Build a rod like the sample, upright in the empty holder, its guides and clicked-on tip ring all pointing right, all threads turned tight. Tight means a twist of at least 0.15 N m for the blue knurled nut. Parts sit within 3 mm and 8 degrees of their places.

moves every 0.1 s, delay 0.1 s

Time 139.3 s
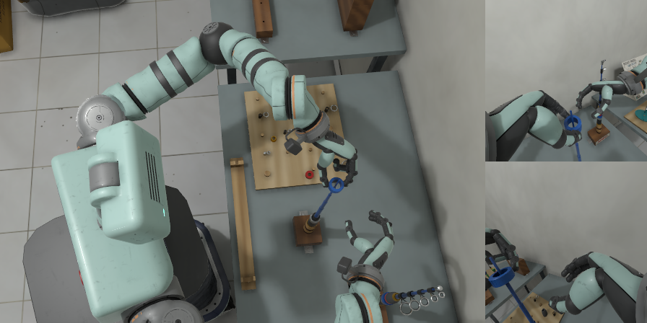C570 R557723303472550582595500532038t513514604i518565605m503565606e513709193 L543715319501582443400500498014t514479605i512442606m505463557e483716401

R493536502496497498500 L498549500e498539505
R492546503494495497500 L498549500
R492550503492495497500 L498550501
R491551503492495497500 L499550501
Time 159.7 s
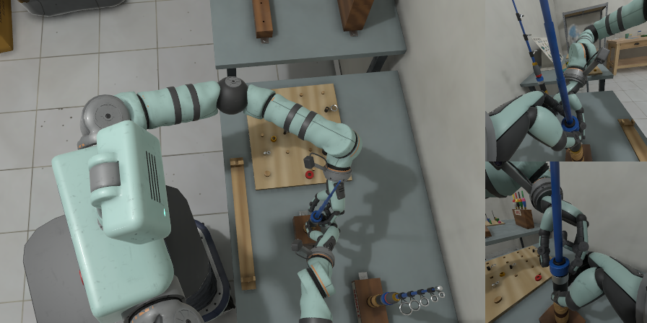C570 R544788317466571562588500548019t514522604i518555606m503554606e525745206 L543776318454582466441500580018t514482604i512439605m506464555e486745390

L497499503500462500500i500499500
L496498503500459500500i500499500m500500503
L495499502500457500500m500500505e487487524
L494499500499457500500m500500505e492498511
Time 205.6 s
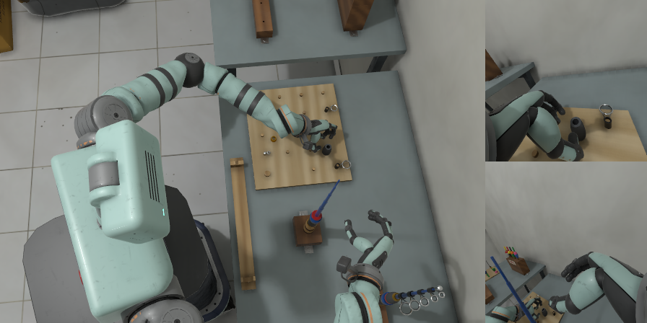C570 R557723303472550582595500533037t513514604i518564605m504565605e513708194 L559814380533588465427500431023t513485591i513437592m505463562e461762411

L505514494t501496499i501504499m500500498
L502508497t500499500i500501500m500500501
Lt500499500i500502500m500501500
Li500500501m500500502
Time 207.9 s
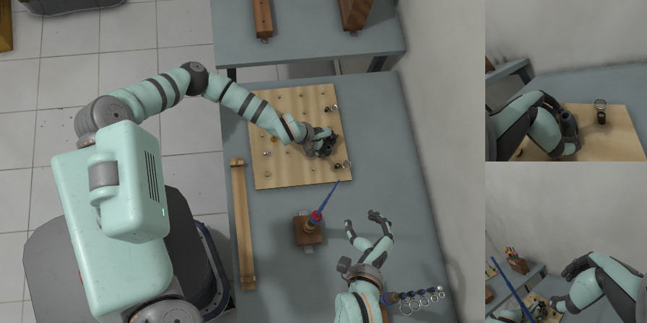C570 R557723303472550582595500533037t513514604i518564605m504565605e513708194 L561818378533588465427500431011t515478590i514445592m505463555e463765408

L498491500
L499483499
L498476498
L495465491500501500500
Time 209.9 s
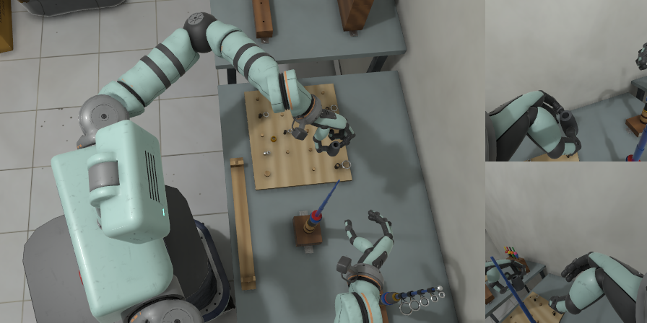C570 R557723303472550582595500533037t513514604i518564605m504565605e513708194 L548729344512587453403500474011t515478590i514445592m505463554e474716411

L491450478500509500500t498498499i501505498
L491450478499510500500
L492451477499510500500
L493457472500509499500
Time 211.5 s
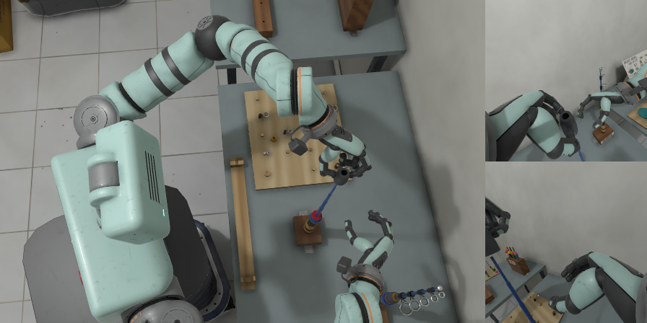C570 R557723303472550582595500533037t513514604i518564605m504565605e513708194 L543700317500587451400500499011t513478591i515445592m505463554e483699393

L498541501e504530510
L498546501e504534510
L498549501t501498499e503534508
L498550501e501535508
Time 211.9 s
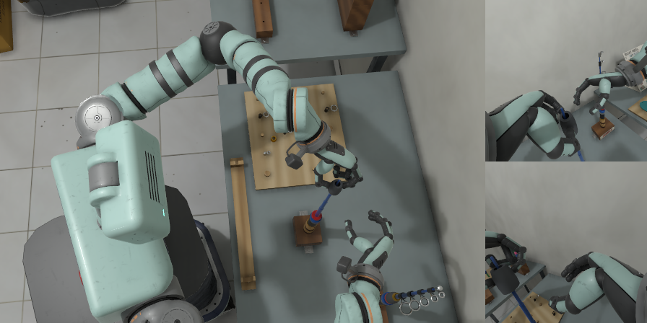C570 R557723303472550582595500533037t513514604i518564605m504565605e513708194 L543719317501587451400500498011t513478591i515445592m505463554e484712398

L498549500e500535506
L498549500
L498550501
L499550501
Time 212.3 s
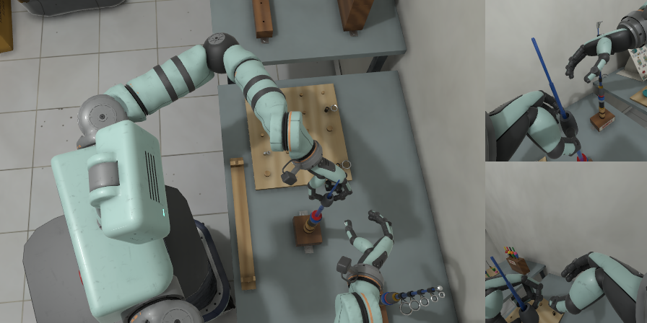C570 R557723303472550582595500533037t513514604i518564605m504565605e513708194 L543741317501587451400500499011t514478591i515445592m505463554e484727401

L499549501
L498544500
L498537500
L499525501
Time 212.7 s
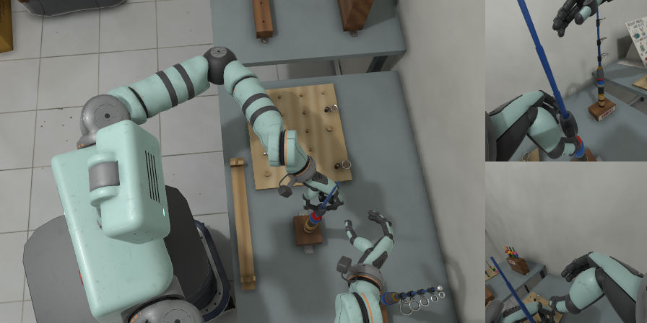C570 R557723303472550582595500533037t513514604i518564605m504565605e513708194 L543762317500587451400500499011t514478591i515445592m505463554e481741401

L499514501i501504499
L499505501t500499500i500501500
L498501500t500501500i500499500
Lt500502500
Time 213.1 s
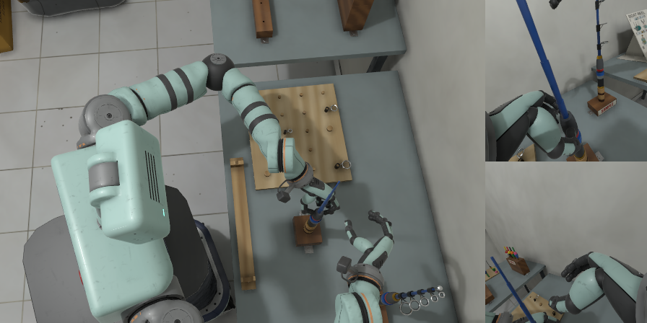C570 R557723303472550582595500533037t513514604i518564605m504565605e513708194 L543769317500587451400500499011t514478591i515445592m505463554e480744401

Lt500503500i500498500
L499498501t500503500i500497500
Lt499506500i499494500m500500501
Lt499504500m500501504
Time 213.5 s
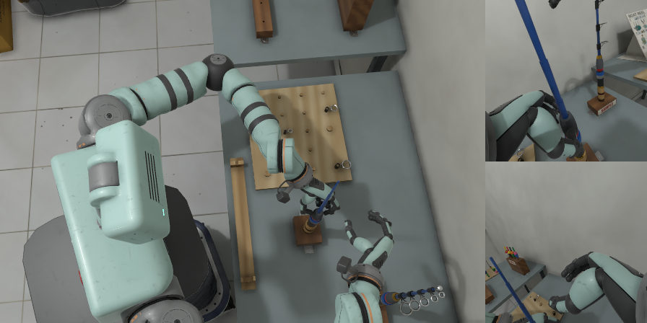C570 R557723303472550582595500533037t513514604i518564605m504565605e513708194 L543769317500587451400500499016t514481591i515442592m505463554e480744401

Lm500500505
Lm500500505
Lm500500504
hold
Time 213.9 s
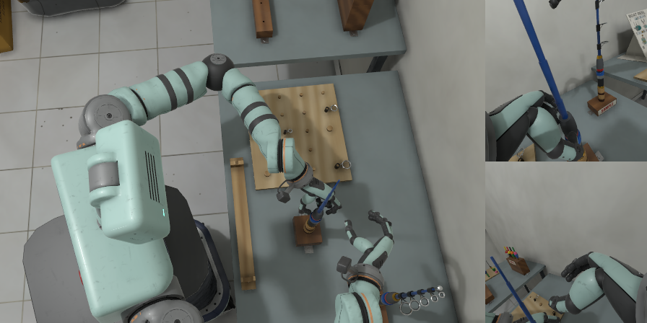C570 R557723303472550582595500533037t513514604i518564605m504565605e513708194 L543769317501587451400500499021t513484591i514437592m505463560e480744401

Lm500500502
Lt501500500
Lm500500501
L499498502t501497500i500502500
L499496512i500503499
L497495524i500502500
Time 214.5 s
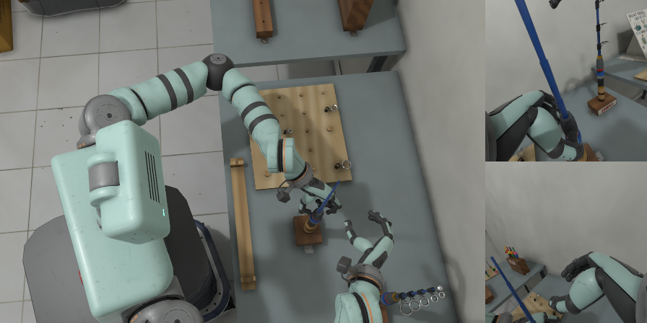C570 R557723303472550582595500533037t513514604i518564605m504565605e513708194 L543768318501587451400500499020t514483591i514438592m505463562e479744402

L492499537500499500500i500502499
L487505546501496500500t500497499i501504499m500500497
L483511548501492500500t499500500i500499500m500501500
L480514547500488500500t500501500i500499501m500500501
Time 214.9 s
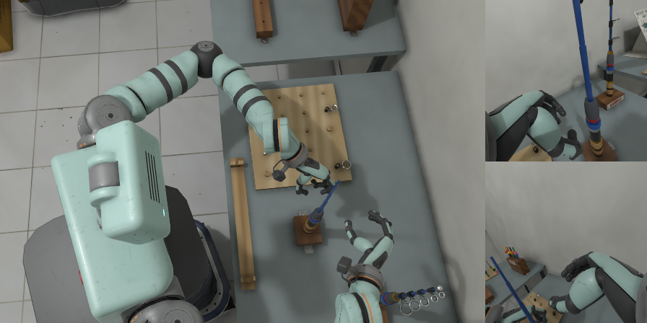C570 R557723303472550582595500533037t513514604i518564605m504565605e513708194 L540770335503588452400500494015t514480590i514442591m505463561e467744415

L478516546500486500500
L478517546501486501500t500501500
L478517546501485501500
L478517546501485501500
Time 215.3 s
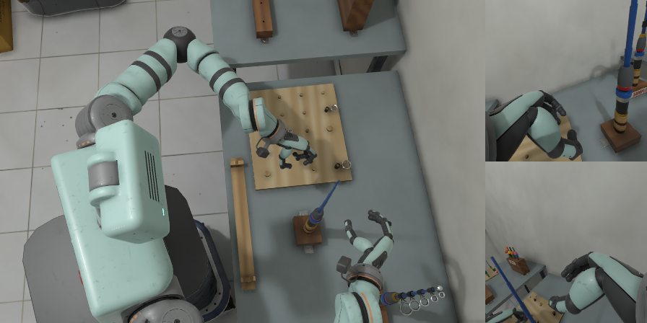C570 R557723303472550582595500533037t513514604i518564605m504565605e513708194 L530777355513588454404500473017t514482590i514440592m505463563e449746425

L478517546501485500500
L479517545501485500500
L479518545501485501500
L480520543501484501500
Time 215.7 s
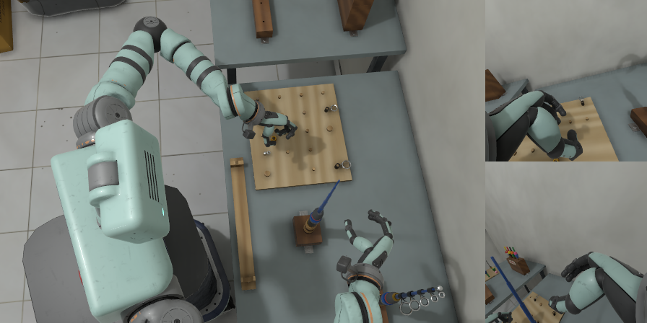C570 R557722303472550582595500533037t513514604i518564605m504565605e513708194 L521785375523588458412500452017t514482590i514440592m505463563e431745431

L484525538501483500500
L489532530501482500500
L496539519501483501500
L502543509501485501500
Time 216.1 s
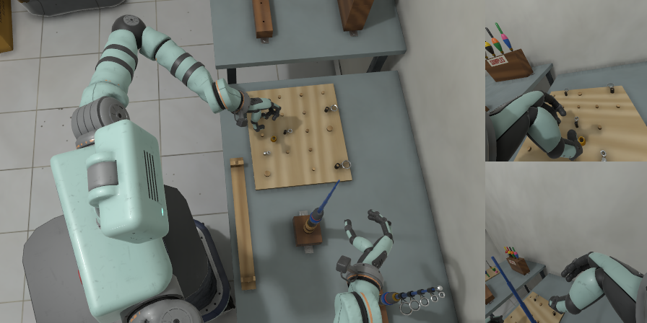C570 R557722303472550582595500533037t513514604i518564605m504565605e513708194 L515798391532589466428500431018t514482590i514440592m505463563e422752430

L505536501501490500500
L505525496501495500500e509522490
L502512496
L501502498
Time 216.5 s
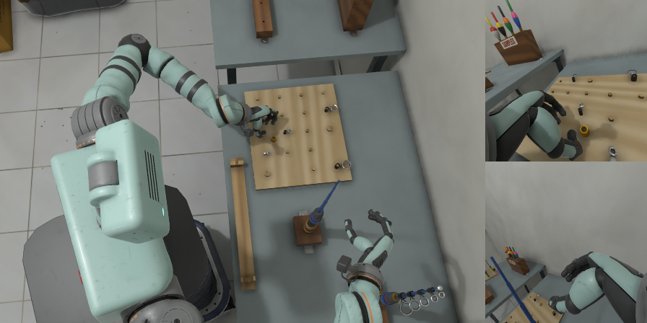C570 R557723303472550582595500533037t513514604i518564605m504565605e514708194 L517813392535589471437500422018t514482590i514440592m505463563e425762426

hold
hold
L501505498
L504511496
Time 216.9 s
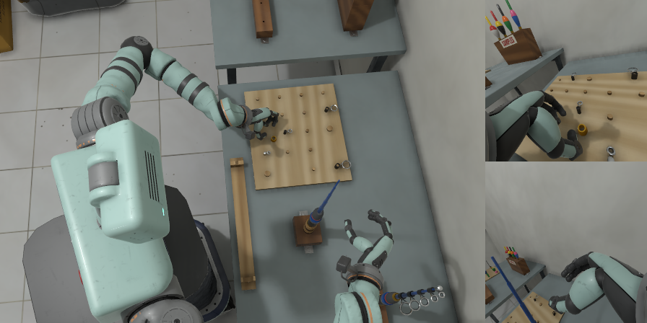C570 R557722303472550582595500533037t513514604i518564605m504565605e513708194 L518813392535589471437500422018t514482590i514440592m505463563e425763425

L505514495
L505515494t500497500i500503500
L505514494t500498500i500502499m500500499
L504511496t500496499i500504498m500500497
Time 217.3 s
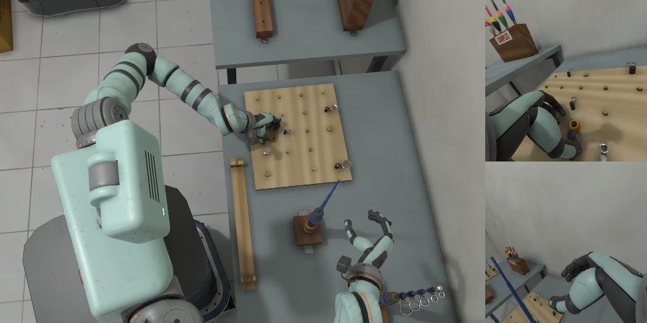C570 R557723303472550582595500533037t513514604i518564605m504565605e513708194 L520820389535589471437500423016t514481590i514441592m505463563e428768422

L501506498t500499500i500501500m500500499
Li500502500
Lt500498500i500503500m500500498
Lt500498499i500504499
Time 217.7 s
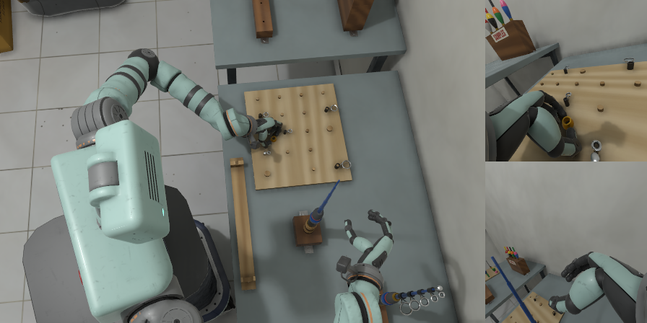C570 R557722303472550582595500533037t513514604i518564605m504565605e514708194 L521823388535589471437500423013t514479590i514443591m505463561e428769421

Lt500497499
Lt500497499i500503499m500500497
Lt500497500
Li500502500m500500497
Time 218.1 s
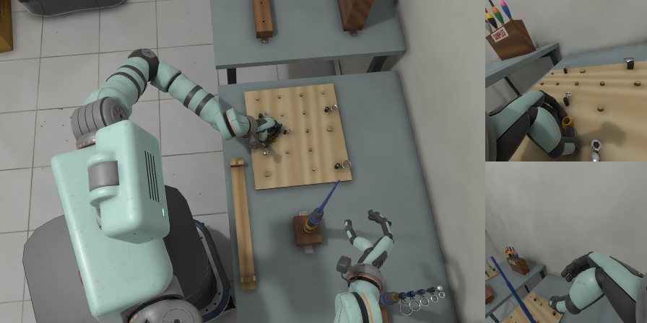C570 R557723303472550582595500533037t513514604i518564605m504565605e514708194 L521823388535589471437500423008t514476589i515447590m505463557e428769421

Lt500497500i500502500m500500497
Li500503500
Lt500498500i500502500
Lm500500501
Li500502499
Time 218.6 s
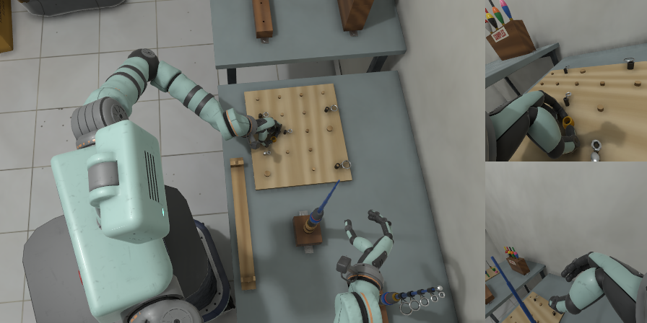C570 R557723303472550582595500533037t513514604i518564605m504565605e514708194 L521823388535589471437500423007t514475590i515448591m505463555e428769421

Lt500497499i500503499
hold
Lt500496499m500499499
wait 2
L500496500m500500499
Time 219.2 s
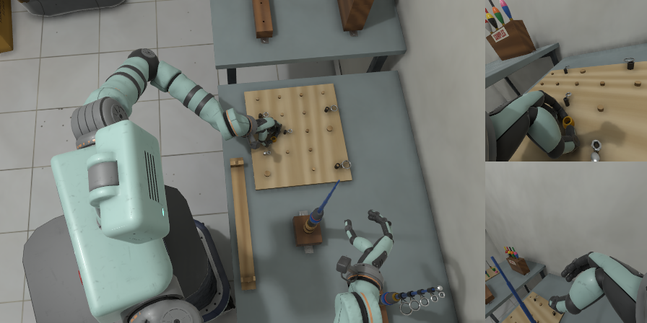C570 R557723303472550582595500533037t513514604i518564605m504565605e514708194 L521823388535589471437500423007t515475590i515448591m505462555e428769421

L500491500
L499483499t500497499e503492504
L499475499t500499500i500502500m500500501e504488506
L500463498500501500500t501500500i500501500e505483509
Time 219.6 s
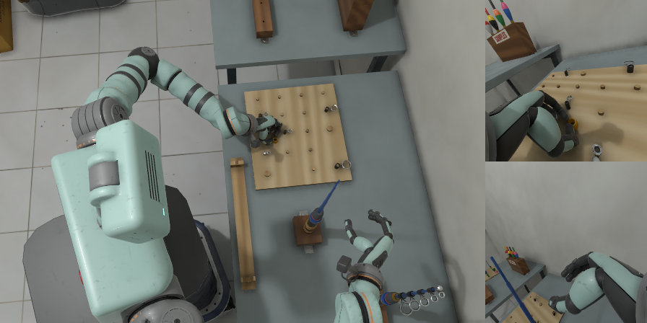C570 R557723303472550582595500533037t513514604i518564605m504565605e513708194 L521818388535589471437500422003t515472589i515450590m505463554e428766423

L501453496500503500500t500500501i500499501m500501508e507477511
L501448496500506500500i500501500e507471512
L501445496500508500500t500497499i500503499m500501504e506467513
L501444496500509500500t500499501i500499501m500500502e506465512
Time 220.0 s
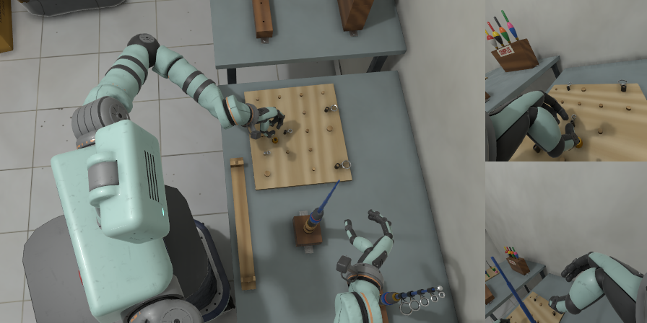C570 R557722303472550582595500533037t513514604i518564605m504565605e513708194 L522798387533589469432500427002t515472590i515450591m505464561e431754428

L501459496500507500500
L500482498500504500500t500501501
Li500499500
hold
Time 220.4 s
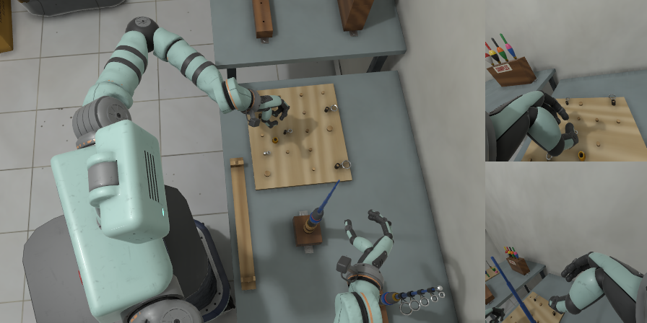C570 R557723303472550582595500533037t513514604i518564605m504565605e513708194 L522784386530589467426500433002t515471591i515449592m505464562e432747430

Lt500502500i500498500
L496506503500498500500t500508500i499493500
L492516506500496500500t499509501i498492500
L488528509500492500500i499494500
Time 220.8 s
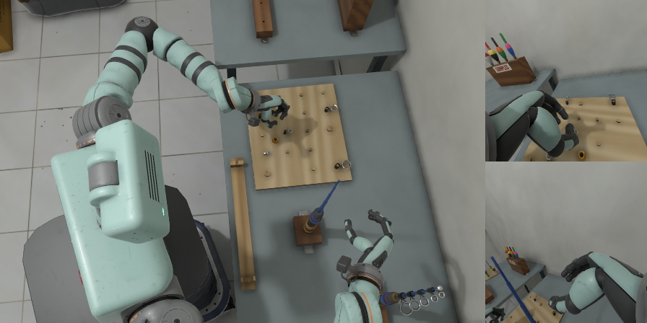C570 R557723303472550582595500533037t513514604i518564605m504565605e513708194 L521787387531589467427500431008t515475591i515446592m505464562e430749430

L487537512500488500500t499503500
L491543509500486499500
L496543504500486499500t500500499
L500535500500489500500
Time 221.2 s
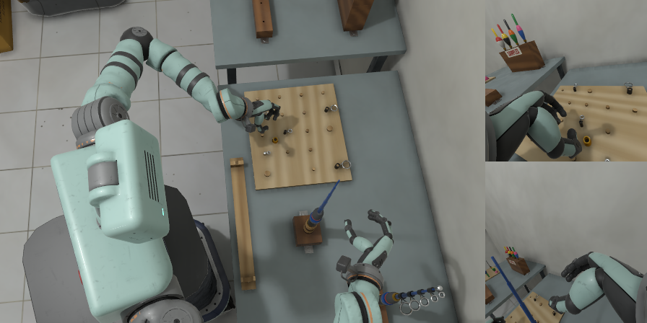C570 R557722303472550582595500533037t513514604i518564605m504565605e513708194 L517801391536589472439500421015t514480591i514442592m505464562e426757428

L503523498500494500500e507518489
L502511498e506507495
L500502499501499500500
hold
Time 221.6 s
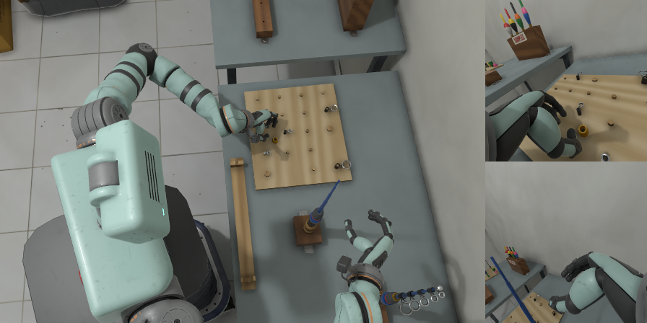C570 R557723303472550582595500533037t513514604i518564605m504565605e513708194 L518813391539589476447500415015t514480590i514441592m505464562e427766423

L499498500500500500500
hold
L499499499
L501504498
L504510497
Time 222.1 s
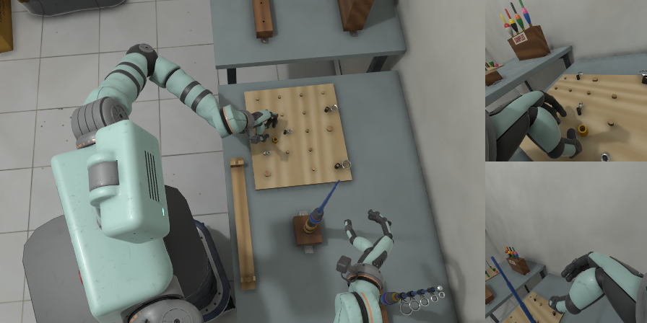C570 R557723303472550582595500533037t513514604i518564605m504565605e513708194 L519813390539589476448500415015t514480590i514441592m505464562e428767422

L506515496
L506516495t500498500i500502500
L505514495i500503499
L504512495i500502500
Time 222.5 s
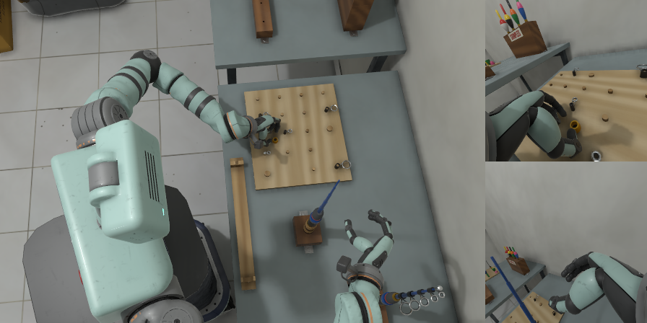C570 R557723303472550582595500533037t513514604i518564605m504565605e513708194 L521820389539589476448500415014t514479591i514442592m505464562e430772419

L502507498i500502499
Li500499500
L499501500t501497500i501505500
Lt501496501
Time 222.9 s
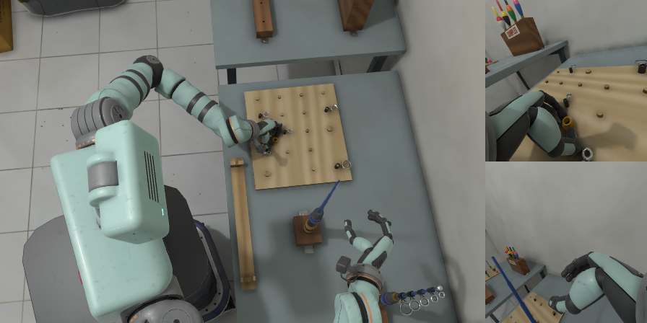C570 R557722303472550582595500533037t513514604i518564605m504565605e514708194 L522823388539589476448500415011t514478590i514444591m505464562e431773418

hold
Lt500496500i500503500
hold
Lt500499499i500502499
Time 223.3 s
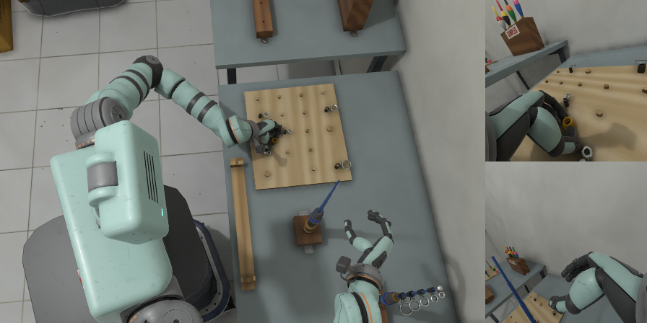C570 R557723303472550582595500533037t513514604i518564605m504565605e514708194 L522823387539589476448500415007t515476590i515448592m505464562e431773418

Lt500498499i500503498m500500498
Lm500500497
Lt500497499i501504499
Lm500500497
hold
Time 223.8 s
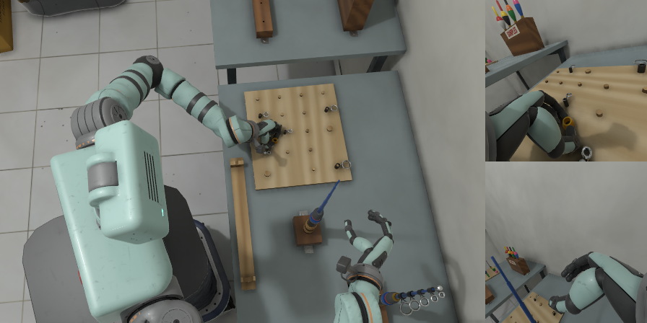C570 R557723303472550582595500533037t513514604i518564605m504565605e514708194 L522823387539589476448500415007t515476590i515448591m505464559e431773418

hold
L500497501m500500497
L500493501e503495503
L500485500e504492504
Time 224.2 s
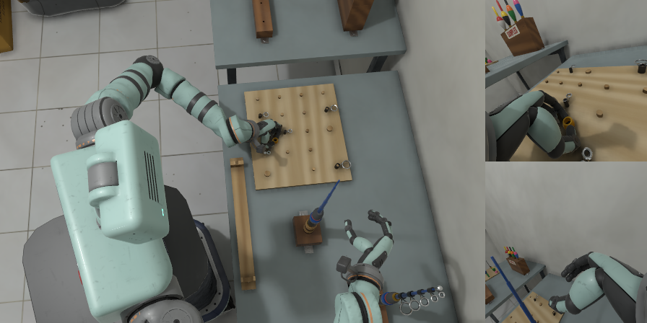C570 R557723303472550582595500533037t513514604i518564605m504565605e514708194 L522822388539589476448500415007t515475590i515448592m505464556e431772419

L500477497500501500500t499499500i500503499m500499499
L501467491500503500500m500499501
L504460485500506500500
L506455482500511500500t500499499e516481508
